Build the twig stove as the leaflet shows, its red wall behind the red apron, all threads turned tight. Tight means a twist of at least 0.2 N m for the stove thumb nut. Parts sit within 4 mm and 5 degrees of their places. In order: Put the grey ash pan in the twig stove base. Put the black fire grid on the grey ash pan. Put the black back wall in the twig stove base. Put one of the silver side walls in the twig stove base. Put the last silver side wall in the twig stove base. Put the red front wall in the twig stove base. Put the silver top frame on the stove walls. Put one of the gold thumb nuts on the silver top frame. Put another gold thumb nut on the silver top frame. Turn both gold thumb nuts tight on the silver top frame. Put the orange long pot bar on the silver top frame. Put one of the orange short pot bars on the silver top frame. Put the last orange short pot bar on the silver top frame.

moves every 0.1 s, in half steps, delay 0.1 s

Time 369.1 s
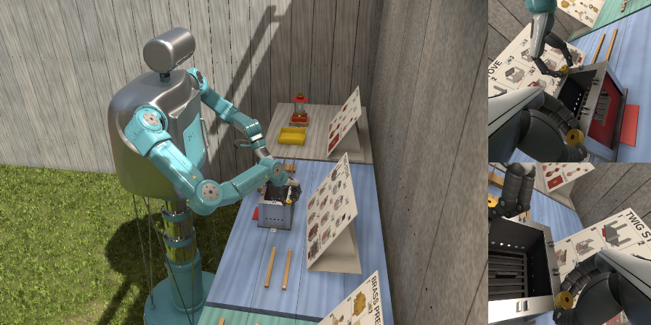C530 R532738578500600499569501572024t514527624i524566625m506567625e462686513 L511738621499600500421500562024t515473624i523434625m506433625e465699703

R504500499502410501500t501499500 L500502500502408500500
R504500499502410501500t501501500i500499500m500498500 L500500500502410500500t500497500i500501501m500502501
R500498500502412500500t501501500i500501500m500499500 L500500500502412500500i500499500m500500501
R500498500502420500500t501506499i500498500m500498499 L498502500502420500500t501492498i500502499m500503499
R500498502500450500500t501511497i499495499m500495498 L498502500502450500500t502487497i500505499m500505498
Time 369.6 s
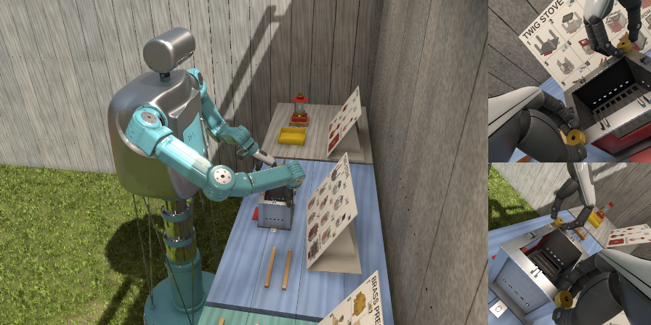C530 R532738578500600500496500600023t515528624i524566625m506566625e473678525 L511738621500600499401500486022t514471624i523434625m506434625e457712681

R500500502500482500500t502514497i499493499m500494498 L500500500504480501500t502484495i499506498m500506497
Lt502486496i499505499
Rt501513497i500494499m500495499 Lt502485496i499506499m499506498
R500500502498506500500i499493498m499493498 L502500501500508500500
R500500502498534500500t501513496i499493498 L502500501500536500500
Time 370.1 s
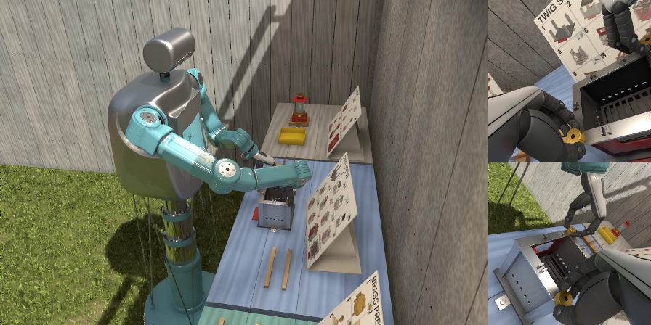C530 R532738578500600500490500599018t516531624i524564625m506564625e474677527 L511738621500600500402500479018t515469624i524437625m506436625e457713679

R500502500498564500500 L500500502500568500500
R500502500500582500500 L500500500500584500500e523462591
R500502500500588500500 L502502500500590500500t500486496i499505498m500504498
R500502500500590500500 L502502500500592502500t500487496
R500502500502590500500e468526479 L502500500499590502500t500488497m501503499
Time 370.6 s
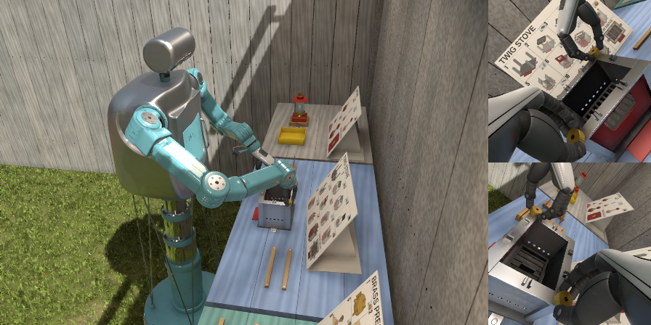C530 R532738578499600498558502582017t515531624i524563625m506563624e465682513 L511738621500600501413500550018t515469624i523436625m506436624e463703700

R500502500502590500500 L502500500499592502500t501487496m501504499
R500500500500596500500 L500500500498598500500t501485496m500505499
R502502500500604500500 L500500500498604500500t501485495
R502502500500608500500 L500500500499606502500
R502500500498608500500t501512497i499495499m500496499 L502500500499606502500t501488496m500504498
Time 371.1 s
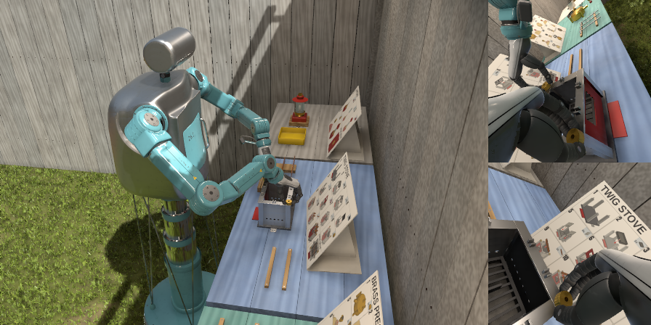C530 R532738578499600501600501505017t515531624i524563625m506563624e460693520 L511738621500600501486499599018t515469624i523436625m506436625e476687708

R502500500498602500500t500505499i500498500m500498500 L501500498499600502500t500495499i500502499m500502499
R501500498498588499500t501500500i500501500m500501500 L500500498498588500500t500501500i500499500m500499500
R500502498498530500500t501499500 L500500498498532500500t500501500
R500502498498464500500t501499500i500502500m500502500e498492466 L500500498500462500500t500501500i500498500m500498500
R500500498498420500500i500503500m500502500 L498500499502418500500t499501500i500498500m500497500
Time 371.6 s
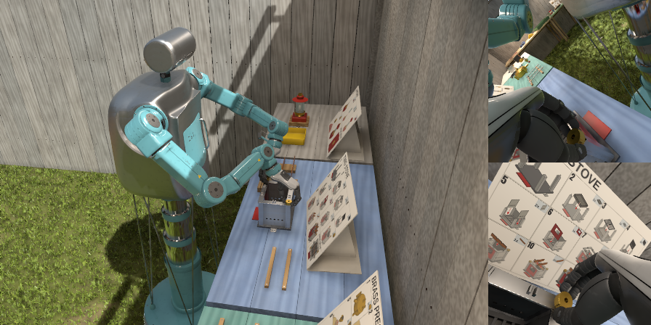C530 R532738578500600500593500464022t515528624i524564625m506564625e461696531 L511738621500600500527500596022t515471624i523435625m506435625e482685703

R500500498499400502500i500502500 L498500499500402500500i500498500m500498500e443526536
R500502498500394502500t500500499 L500500498498394500500t500501500i499500500e433546520
R500502498502392501500 L500500500500392500500i500502500
R500500498500396502500 L500498500500398498500t500502500i500501500
R501498498500404502500 L502498500500404498500
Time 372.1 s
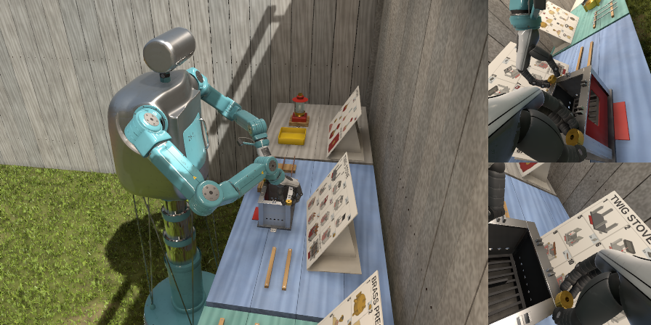C530 R532738578500600499584501555025t515528623i523569626m506566625e461687513 L511738621499600500438499579024t514473624i523435625m506433625e468695706

R498500500502410501500e532454495 L502500500500408498500t501501500i500499500
R495500503502412501500i501495499 L500500500501410498500i500498500
R491500506503412503500i501493499 L498500500502412500500
R486500509503410503500t500502501i503492499m501497500 L496500501502414500500i501502501m500504501
R482500510501408504500i504493499 L496500501502414500500
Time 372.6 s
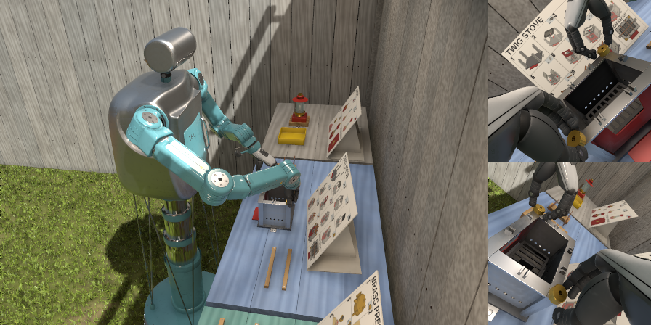C530 R535738576502600499521500598026t515528624i519573626m506565625e470678519 L512738621499600499400499508027t515475624i524433625m506434625e458710688

R474500510501446506500t500502501i504493499 L494498501502452500500i500504500m500503500
R494500501500516502500t501500500i501500500m500500501 L496500501502518500500t500495499i500501499
R500504500499566502500t501506498i500498499m500498499 L500502500502568500500t501490498i499503499m500504498
R500502500499582502500t501511497i499495499m500495498 L500500500502584500500t501486496i499505498m500506497
R496500501500586502500t501514496i499493498m499493497 L500500500500586500500t501485496i499506498m500507497
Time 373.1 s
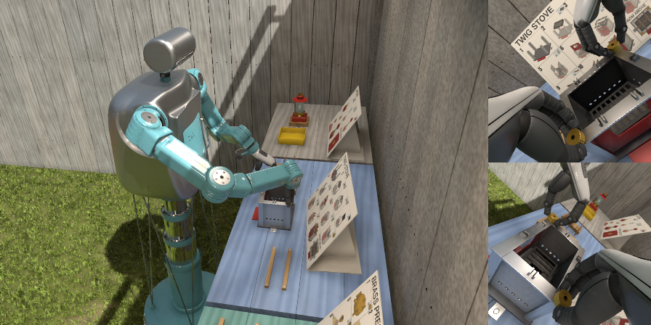C530 R532738577500600499535501594019t514530624i524565625m507564625e468680516 L511738621500600500403500526019t516470624i524436625m506437625e459708692

R498500500502586500500m499493497 L500500500500586500500i499506498
R499500502502586500500t503513496i499493498m499491497 L500498500499586502500
R499500502500590500500m500492497 L500498500499590502500
R500498502500598498500 L500500500498598500500
R500498502500606498500 L500500500498604500500
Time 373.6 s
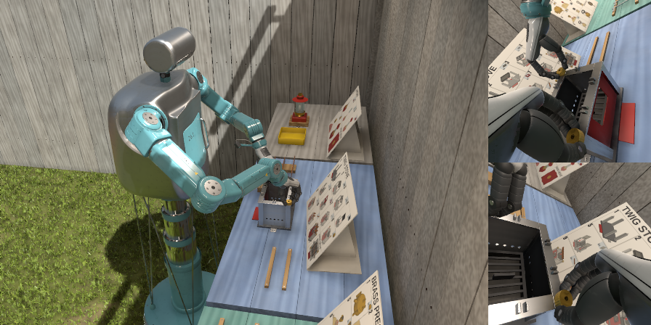C530 R532738578499600499593501538018t514531624i524564625m506563625e462686513 L511738621500600501455500589018t516470624i523437624m506437625e470693707

R500498502500608498500 L500498500500606502500
R502498501500606498500t502509498i499496499m500495498 L500498498500604502500t499491497i500504499m500504498
R502498501500598498500t501503500i500499500m500498500 L500498498499596502500t500498500i500501500m500501500
R502498501498574499500t500500499i500501500m500501500 L500498498498574500500t500501500i500499500m500499500
R500498500498510500500t500500499i500502500m500502500 L500498498498510500500t500501500i500499500m500499500
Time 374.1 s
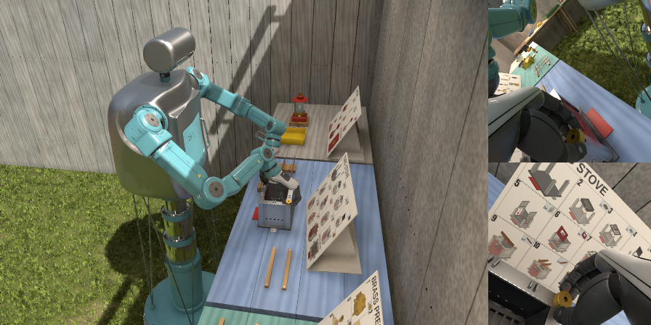C530 R532738578500600500588500453020t513529624i524564625m506563625e462695533 L511738621500600500539500592020t517471624i524436625m506436625e484686700

R500500500498448500500t501499500i500503500m500502500e497488449 L498500500500446500500t500501500i500498500m500498500
R500500498500412500500i500501500 L498500500502410500500
R500500498500398502500m500501500 L498500499500398500500e442528534
R500500500500390502500 L500500498500392500500i500501500e431550512
R500500500502390501500t500499500m500502500 L500500500500392498500m500499500
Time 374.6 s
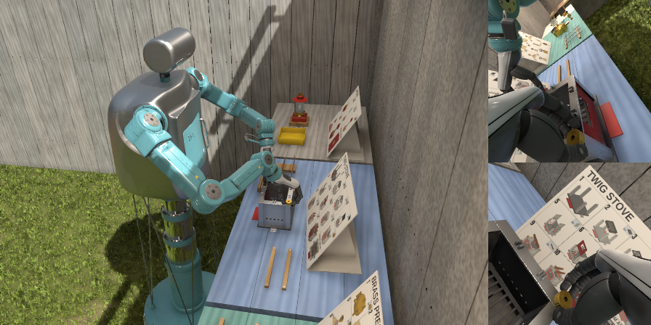C530 R532738578499600499597501526023t514528624i524566625m506566625e461689516 L511738621499600501466499594023t516472624i524434625m506434625e472692707

R500500498502398501500i500501500 L502498500500398498500
R501500498502408500500 L502500500500406498500
R504500499502414500500e530460503 L502500501500412498500t499501500i500499500
R504498499502416501500 L500500500501416498500
R504498499502418501500t501501500i500501501m500499500 L500500500502416500500t499500500
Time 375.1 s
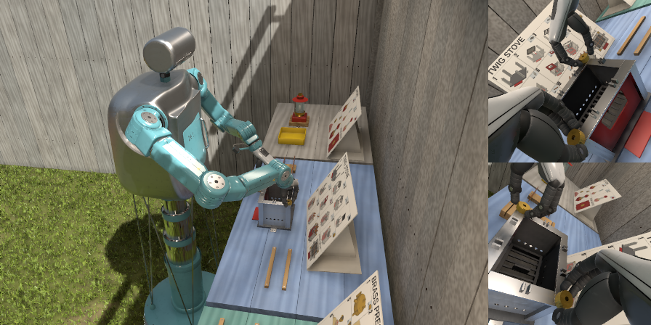C530 R532738577499600499544501590025t514527624i524567625m506567625e468678513 L511738621500600499406500535024t516473624i524434625m506434625e459706695

R500498502502416500500t501504500i500498501m500496500 L500502500502416500500i500498501
R500500502500416500500i500496500 L498500500502416500500t500495499i500501500m500502499
R500500502500440500500t500501500i500499500m500499500 L498500500502440500500t501489497i499504499m500505498
R500498502500474500500t501506499i499498499m500498499 L498500500502474501500t501484496i499507498m500507498
Rt501512497i499496499m500495498
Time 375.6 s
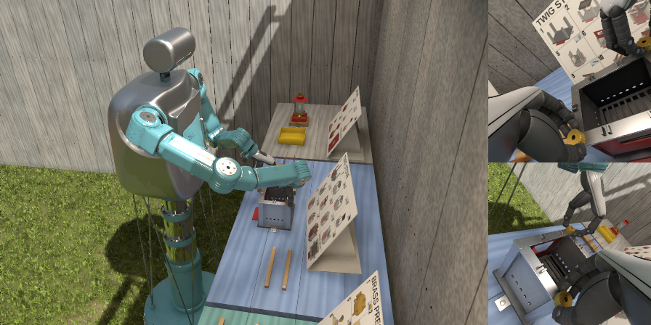C530 R532738578500600500488500599021t515529624i524565625m506565625e475675527 L511738621500600499402500478019t515470623i523436625m506436624e454714677

R500500500t501515495i499494498m500494497 L500500500502500500500i499505499
Lm500506498
Rt500514496i499493498m500493498 Li499506499
R500500502500524500500 L502502501500524500500
R500500500500560500500 L502502501500556500500
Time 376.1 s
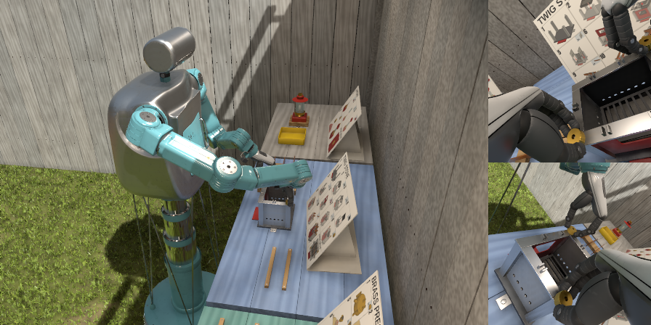C530 R532738578499600500494500600018t515531624i523563625m507563625e474676525 L511738621500600500401500485018t515470624i523437625m506437624e455713679

R500500500500582498500e463510420 L500500500500578500500
R500502500500588500500 L500500500500588500500
R500500500500588500500e461524458 L500502500500590502500
R500500500500586500500 L500502500500590502500
R500502500502586500500e470540497 L500502500498588500500
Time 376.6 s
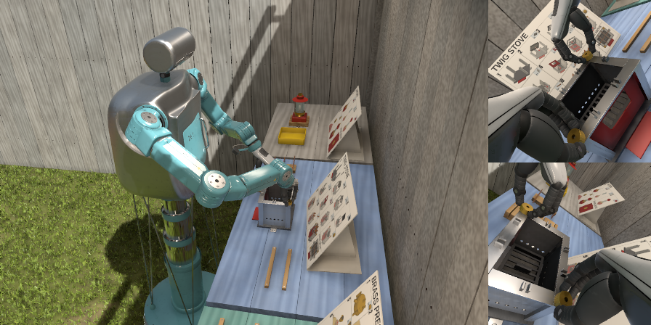C530 R532738578500600499566501575018t514531624i523563625m507563625e465681511 L511738621500600501419499558018t516469624i523436625m506437624e462703700

R500502500502594500500 L500502500498594500500
R502500500500604500500 L500502500499604502500
R502500500500612500500t503514496i500495499 L500502500499610502500
R502500500498614500500t503513496 L500502500499612502500i500504498m500504498
R502500500498606500500t501506499i500498500m500497499 L500500500499604502500t500494498i500502499m500502499
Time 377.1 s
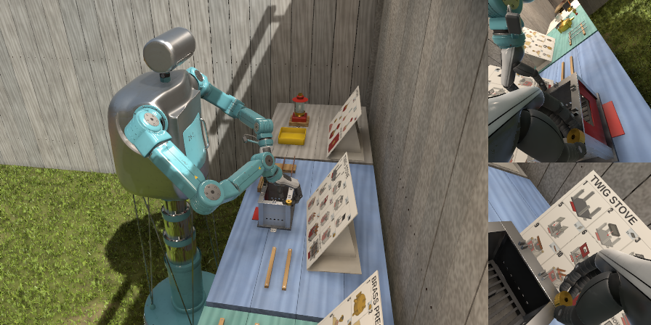C530 R532738578499600501599501490018t514531624i524563625m507563625e461693523 L511738621500600501500499600018t516469624i523436625m506437624e477688706

R502500500498594500500t499500500i499500500m500501500e516514587 L500500498499594502500t500501500i499500500m500500501
R500500498498546500500t499500500i499501500 L500500498500544500500i500499500m500499500
R500500498498476500500t500499500i499502500m500502500 L500500498500474500500t500502500i500498500m500498500
R500502498498426500500t501499500i500503500m500502500 L498500500500424500500
R500502498498402500500m500502500e491474416 L498500500500402500500
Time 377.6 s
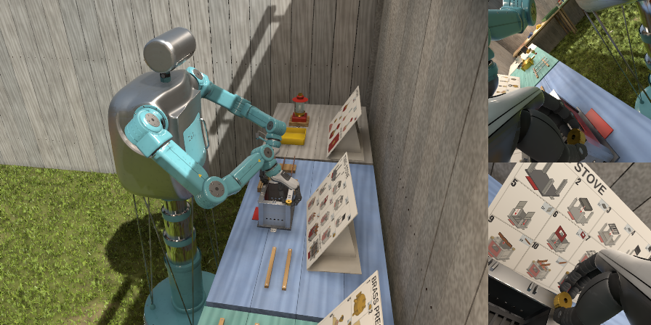C530 R532738578500600500597500476023t514527625i523565625m507566625e461694527 L511738621500600501513500599023t516472624i523434625m506435624e479687704

R500502498500394502500t500499499i500501500 L500500500500396498500e445524529
R500500498500392502500i500499500 L501500498500394498500
R498500499500396502500 L501498498500396498500
R500500498502402501500i500501500m500501500 L500498500500402498500
R501500498502408501500t501500501e529452491 L502498500500408498500
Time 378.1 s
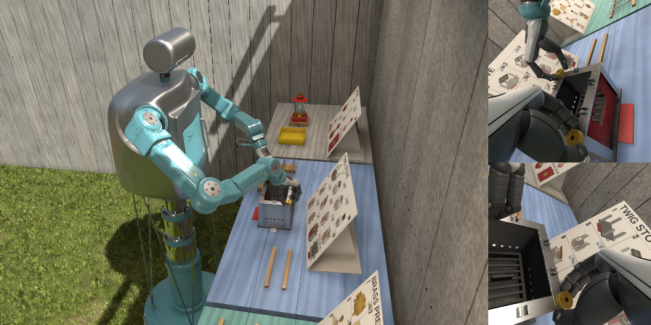C530 R531738578499600499576501565025t514526624i523566625m507567625e463683511 L511738621499600500427499569023t516472624i523434625m506434624e466698705

R503500497502412501500 L502500500501410498500t500501500
R504500499502414501500t501500500 L502500500502412500500
R502500500502414500500t501504500i501497500m500495500 L500500500502414500500t499497501i500502501m500503501
R500498502502414500500t501504499i500499500m500498499 L500500502502414500500i500503501
R500498502500440500500t501509498i500498499m500497498 L498500500502440500500t499500500i500499500m500499500
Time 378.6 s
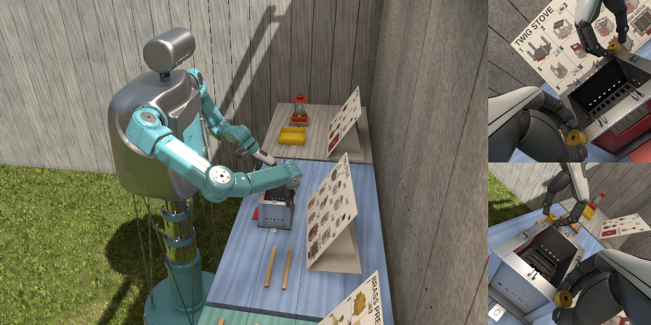C530 R532738578500600500506500600022t515529624i524566625m507565625e472677522 L511738621500600499400499495022t515472625i523435626m506436625e457711684

R500500502500504500500t501513497i499495499m499495498 L500500500502504500500t501495498i500500499m500500499
R500500500498560500500t501514496i499495498m499495498 L500500500502560500500t501490497i500503499m500503498
R500500500498584500500t501514496i499494499m500495499e465504430 L498500500502584500500t501488496m500505498e525460591
R499500502500588500500i499493498m500494498e463514445 L500500502500590500500t500487496i499505498m500505498
R499500502502588500500e460532468 L502500501500590500500t500489497i499505498m500506498
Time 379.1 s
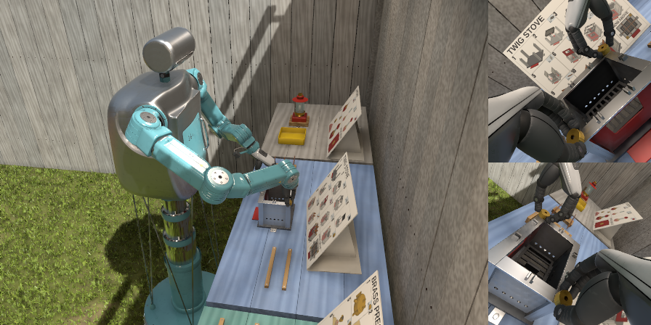C530 R532738578499600499548502588018t515531624i524565625m506564624e467679513 L511738621500600500407500538018t517469623i524436625m506435624e461705697

R500500502502588500500 L502498501500590500500t499488497i499506499m500507498
R500500502500590500500i499494499 L502498501498590500500
R500500502500598500500 L502500501499598502500
R502500501500604498500 L502500501499604502500
R502500501500608498500 L502500501498606500500
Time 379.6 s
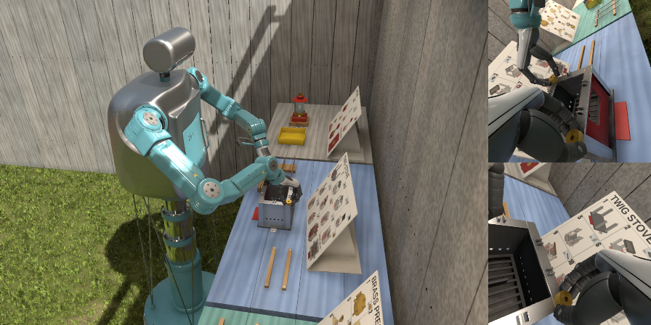C530 R532738578499600500598501520018t515531624i524564625m506564624e461689516 L511738621500600501470499595018t517469624i523437625m506436625e474689708

R502500500498606500500t502510497i499496499m500496499 L502500500498606500500t499490497i500503498m500505498e552478469
R502500500498598500500t501504499i500499500m500499500 L502500500498600500500t500497499i500501499m500502499
R502500500498580500500t500500499i500501500m500501500 L501498498498580500500t500501500i500499500m500499500
R500500500498518500500t500499500i500502500m500502500 L501498498500518500500t500501500i500499501
R500500498498452500500i500503500m500502500 L500500498500452500500t499502500i500498500m500498500
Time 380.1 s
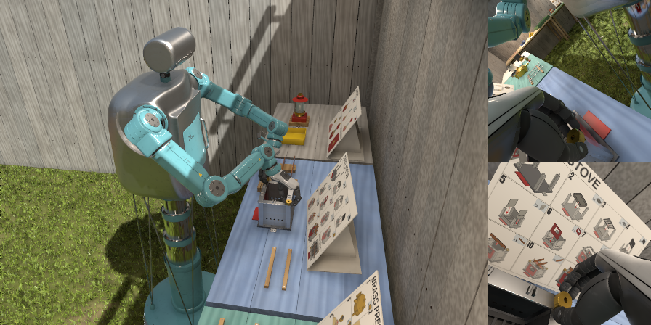C530 R532738578500600501589500454022t514528624i523565625m506565625e462695533 L511738621500600500536500593021t518471624i524436625m506435625e483685701

R499502496498414500500t501500500i500502500m500502500e492480420 L500500500500414500500m500498500
R500502498500398500500m500501500 L500500498500400500500e442526534
R500502498500392502500 L500500498500394500500i500498500e436546515
R500500498500392502500m500499500 L500500498500394500500t500501500
R500500498500400502500 L500498500500398498500t499501500
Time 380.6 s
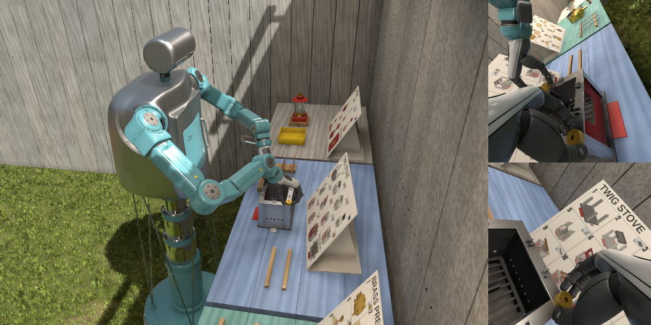C530 R532738578500600499591501542024t515528624i523567625m506566625e461687513 L511738621499600501450499587024t517472624i524433625m506433625e469693707

R501500498502406501500t500499500m500500501 L502498500500404498500
R501500498502410501500m500501500 L500500500500408500500
R503500497500412502500 L500502500500412500500t499501500m500499500
R502500500500414502500m500499500 L500502500502414500500t499500501i500499501m501500501
R500500502502414500500i500501500m500501500 L500500500502414500500t499496501i500503501m501504501
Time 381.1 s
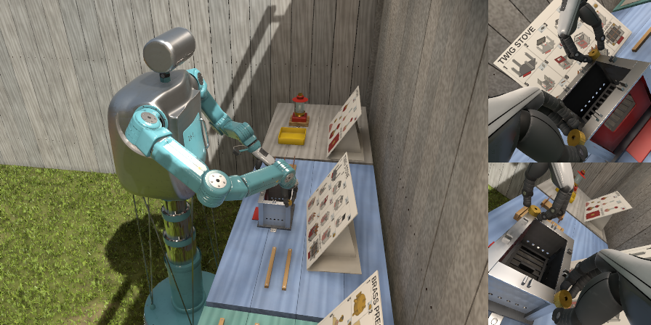C530 R532738577499600499530501595025t515527624i523567625m506567625e469679516 L511738621500600499402500520026t515474624i524432625m506433625e459708692

R500500502502416500500t501504500i500498500m500499500 L500500500502416500500t500496500i500504500
R500498500500440500500t501510498i500496499m500496499 L498502500502440501500i500502499m500501499
R500498502500474500500t502515496i499493498m500493498 L498502499502472501500i500501500m500501500
Rt501513496
Rt501513496i499494499m500494498 Lt501493498i500502499m499504499
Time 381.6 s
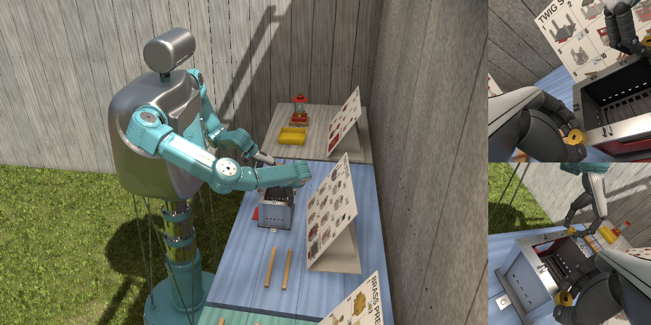C530 R532738578500600500488500599018t515531623i523564624m506564624e475676527 L511738621500600500403500477021t514472625i524435626m507435626e455714677

L500500500500502500500t502487496i499505498m499507497
R500500502500524500500e489500470 L500502500500526500500t502484496i499507498m499508497
R500500500500558500500 L500500500500560500500t502484496m500508497
R500500500498580500500 L500500500500582500500
R500500500500588500500 L502500500500590500500t501486495
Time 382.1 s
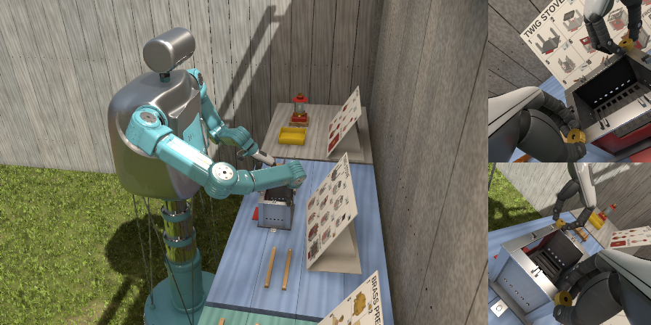C530 R532738578499600499523501597018t516531624i523564625m506564624e470677517 L511738621500600500401500514018t515469624i524437625m506437625e457710689

R500500500502588500500e460528458 L502500500500590502500t500488497i499505499m500506498e536444586
R500500500502588500500e461542480 L500500500500590502500t500490497i499504499m500505498
R500500500500590500500 L500500500499590502500t499490497
R500500500500596500500 L500500500499594502500t499490497i499503499m500504498
R500500500500604500500 L500500500499602502500t499491497
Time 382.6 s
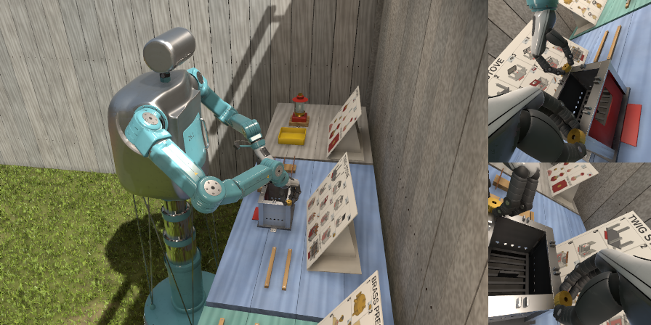C530 R532738578499600500588501548018t515531624i523564625m506564624e461686513 L511738621500600501445499583018t515470624i523436625m506437625e469694707

R502500500500608500500 L500500500498606500500t500490497
R502500500498608500500 L500500500498606500500t500487497i500505499m500506498
R502500500498604500500t501507498i500498499m500497499 L500500500499600502500t500494498i500503499m500503499
R502500500498594500500t500501500i500501500m500501500 L500500498499592502500t500501500i499500500m500501500
Rt500499500 Li499499500m500499500
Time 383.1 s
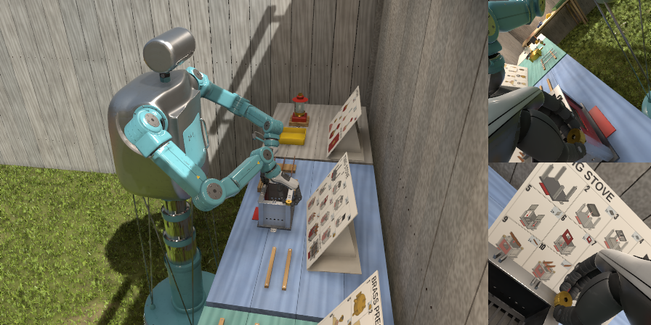C530 R532738578500600501590501457020t515529624i524564625m506564625e462696532 L511738621500600500534500594019t515471624i524436625m506437625e483686701

R500500498496482501500i500502500m500502500e502492483 L498500499500482500500t500501500i500498500m500498500
R500502498498430500500t501500499 L498500500502428500500t499502500i500497500m500497500
R497502497498404500500 L498500500502404500500e449516545
R497502497500394502500 L500500498500396500500t500501500i500499500e434540525
R498502499500390502500t500501500 L500500498498390499500m500499500
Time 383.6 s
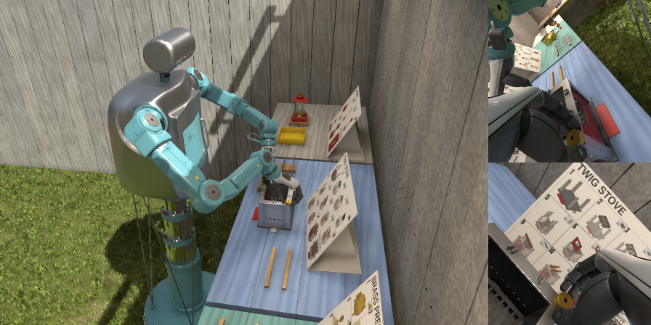C530 R532738578500600500599500513023t515528623i523566625m506566625e460691518 L511738621499600501478499597025t515473624i523433625m506434625e474690707

R500500498500392502500 L500500500500392498500e434560482
R501500496500400502500 L502498501500400498500
R503500497502408501500 L502498500500406498500
R503500497502412501500e533464511 L502500500501410498500t500501500
R501500498502412501500 L500500500502412500500i501499500m500499500
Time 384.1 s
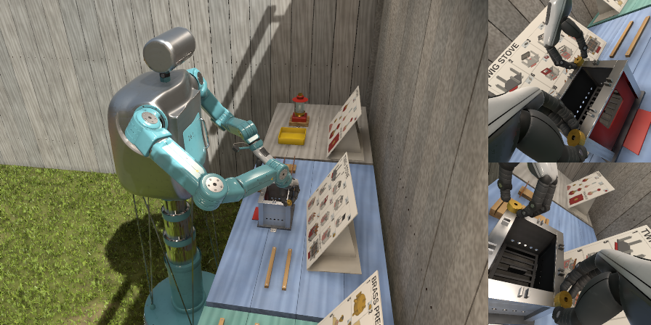C530 R532738578500600499551501586023t515528623i524566625m506566625e466680512 L511738621500600499409500542025t515474624i523433625m506433625e460705697

R502498500502412501500t500497501i500498501m500497501 L500500500502414500500t500496500i501503500m500504500
R500498502502414500500t500501500i500500501m500499500 L500500500502414500500t501497500i500501500m500501500
R499498502500442500500t500508498i500497499m500497499 L498500500502440500500t500499500
R500500500500506500500t501514497i499495498m500495498 L500500500502506500500t500499500m501500500
R500502500498560500500t501515496i499493498m500494498 L500502500502560500500t501493498i500503499m500504499e517474566
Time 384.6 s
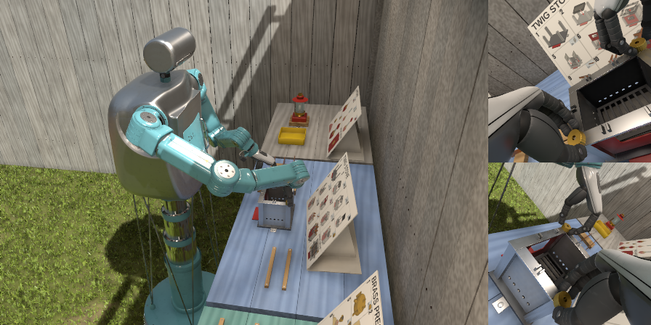C530 R532738578500600500503500600019t515530623i524565625m506564624e473677522 L511738621500600499400500493023t515472624i524434625m506434625e455713682

R498500500498582500500 L499500502502582500500t501487497i499506499m500506498
R498500500500586500500m500494498 L500500502502588500500t501485496i499507499m499507498
R498502500502586500500 L500500502500588500500
R499502502502584500500t503512497 L500500502498586500500t499486496m500507497
R500500502500584500500 L500500502499586502500
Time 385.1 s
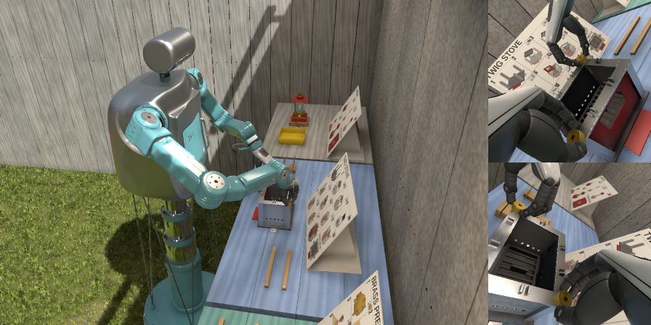C530 R532738578500600499572501570018t514531623i524564625m507564625e464680510 L511738621500600500424500565018t517469624i523437625m506436625e463701702

R500500502500594500500 L502500501500596502500
R500502502500606500500 L502500500500606500500
R502500501500614500500 L502500501498612500500
R502500500500612500500t502510498i499496499m499495499 L502500501499612502500t499490497i500504499m500505499
R502500500498602499500t501504499i500499499m500499499 L502500500499602502500t500497499i500501499m500502499
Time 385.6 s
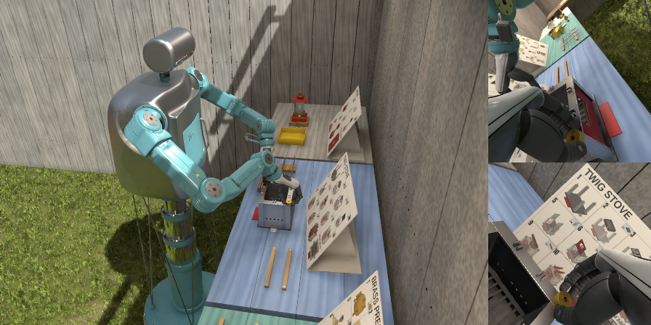C530 R532738578499600501598501482018t514530624i524564625m506563625e462692523 L511738621500600501508499600018t517469624i524437625m506436625e479687705

R500500500498580500500t500500499i500501500m500501500 L501498498498580500500t500501500i500499500m500499500
R500500500498518500500t500500499i500502500m501502500 L501498498498518500500t500501500i500498500
R500502500498452500500t501499500i500503500m500502500 L500500498500452500500t499501500i500498500m500498500
R500502498498414500500i500502500e492478422 L500500500502414500500t499501500i500498500m500498500
R500500498500398502500 L498500500500400500500e447518539
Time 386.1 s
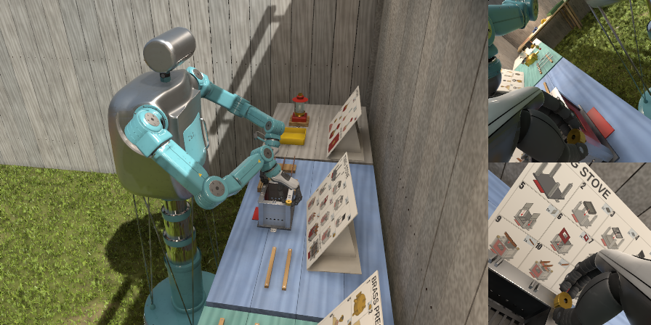C530 R532738578500600500599500484024t515527624i524566625m507566625e462692524 L511738621500600501506499600023t517472624i524434625m506434625e479687705

R500500498500394502500 L500500498498394500500t500501500
R498500499500394502500 L500500498498394499500
R500500498502400501500 L500498498500402498500i500499500
R501500498502410501500m500501500 L500498500500410500500t499501500
R503500497502416501500e528456498 L502500500500414500500
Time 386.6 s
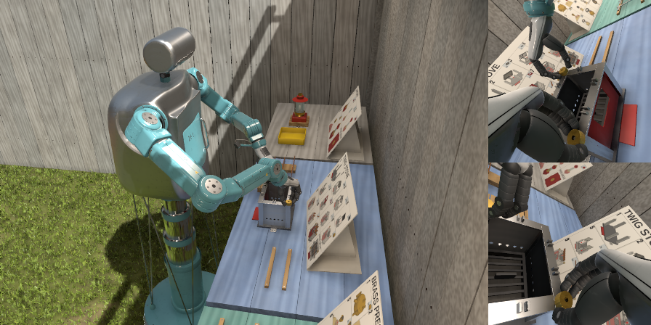C530 R532738578500600499572501569024t515528624i524566625m506566625e464681511 L511738621499600500425500566025t517473624i524433625m506433625e465698704

R502498500502418501500 L500502500502416500500t499501500i500499500m500499500
R502498500502418500500 L500502500502416500500t499501500
R500498500502416500500t500503501i500497501m500496501 L500502500502416500500t499496500i500504500m500504500
R502500501500416500500 L500502500502416500500
R500500502500430500500t501500500i500501500m500501500 L498502500502432501500t500501500
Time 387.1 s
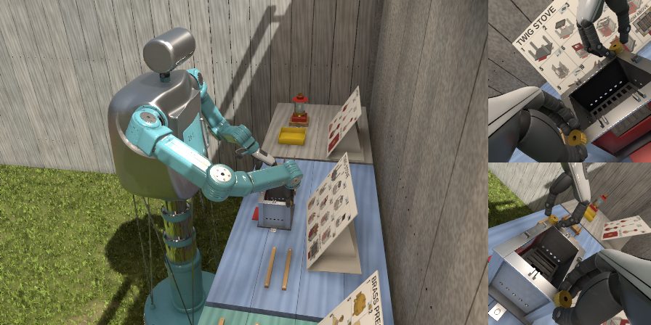C530 R532738578500600500504500600021t515529625i524565626m506565626e473676522 L512738621500600499400500494022t514472624i524435625m506435625e457711684

R500500500500464500500t501505498i500499499m500500499 L498500499502464501500t501497499i500499500m500499500
R500500500500490500500t501511497i499497499m500497498 Lt502490497i499501499m500501499
Rt501514496i499495499m500494498 Lt502485496i499504498m500504498
Ri499495498 Li499505498m500506497
R500498502500516500500t501514496i500493498m500493498 L502500500500516500500t501487497i499506499m499507498
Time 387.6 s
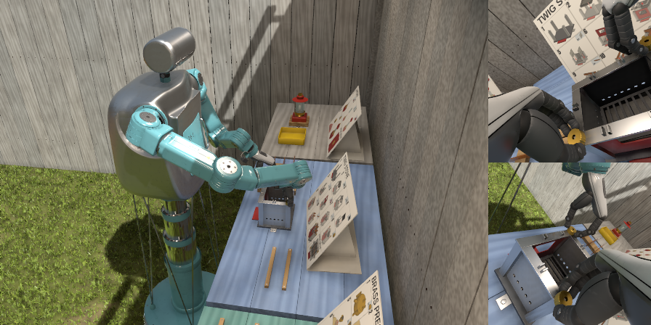C530 R532738578500600500488500599018t516531624i523564625m507564625e475675527 L511738621500600500402500478019t515470624i523436624m507436624e456713678

R500498502500548500500 L502500500500548500500m499506498
R500500500498574500500e467506428 L500500500500572500500
R500500500498584500500m499494498 L500500502500584500500
R500500500500586500500e466512448 L500500500500588500500t500487496e530448587
R500500500502586500500e462532470 L500500500500588500500
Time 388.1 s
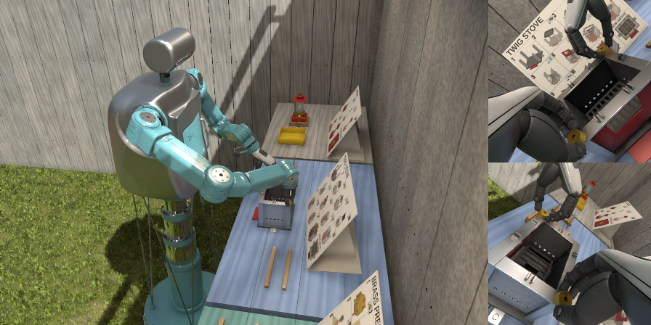C530 R532738578499600498548502588017t515531624i524564625m506564625e468677512 L511738621500600501408500539018t516470624i523436625m506437624e461705697

R500500500502586500500 L502502500499586502500
R500500502500590500500 L502502500499590502500
R500500502500598500500 L500500500498598500500
R502500500500604498500 L500500500498604500500t498487496i500505498
R502500500500608498500 L500500500499606502500
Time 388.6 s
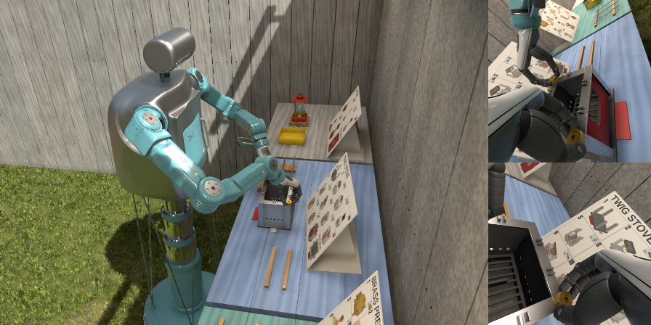C530 R532738578499600500598501521017t515531624i524563625m506564625e462688515 L511738621501600501471499596018t515469624i523437625m505437624e474689708

R502500500498608500500t502511497i499496499m500495498 L502500500499604502500t499491498i500504499m501503499
R502500500498600500500t501504499i500499499m500498499 L501500498499598502500t500497499i499501500m500502499
R501500498498578500500t500499500i500501500m500501500 L500500498498578500500t501501500i499499500m499500500
R501500498498516500500i500502500m500502500e506498515 L500500498500516500500t501501500i499498500m499499500
R500500498498452500500t501499499i500503500m500502500 L500500498500452500500t500501500i500498500m500498500
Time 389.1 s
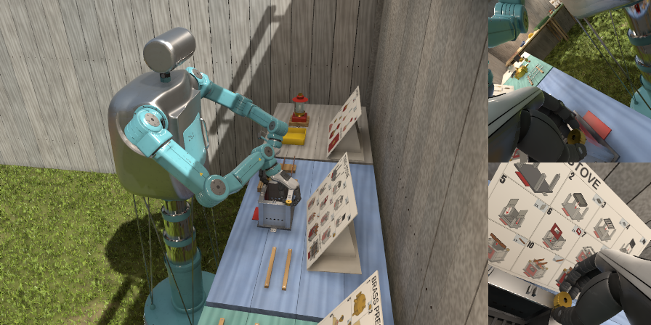C530 R532738578500600501589500455021t514528624i524564624m506565625e463694531 L511738621500600500536500593021t516472624i523435625m505436624e484685701

R500500498498414500500m500502500 L498500500500414500500m500498500
R500502498499398502500i500501500e493468417 L498500499500400500500e438532533
R499502496499394502500 L500500498500394500500
R499502496500394502500 L500500500500392500500t500501500m501500500e435556494
R499502496502400501500i500499500 L502498500500400498500
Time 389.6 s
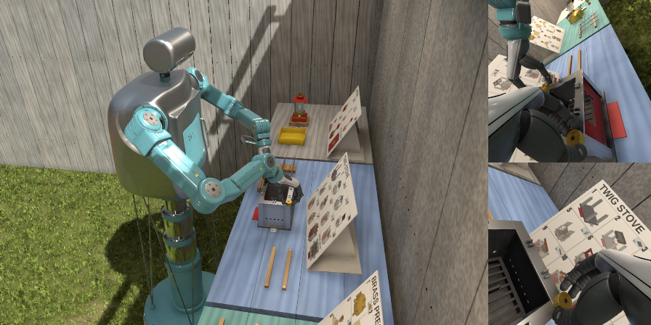C530 R532738578500600499591501541024t515528623i524566624m506567625e462685513 L511738621499600501450499587023t515472624i523434625m505434624e469693707

R501500496502410501500 L502500501500408498500
R503500497500416502500t500499500i500500501e528458498 L502500500500414498500
R503500497500416500500t500499501i500501501m500501500 L500500500502416500500
R503500497500416500500 L500500500502416500500t500501500i500499500m500499500
R500500500502416501500t500503501i499497500m500496500 L500500500502416500500t500497500i501503500m500503501
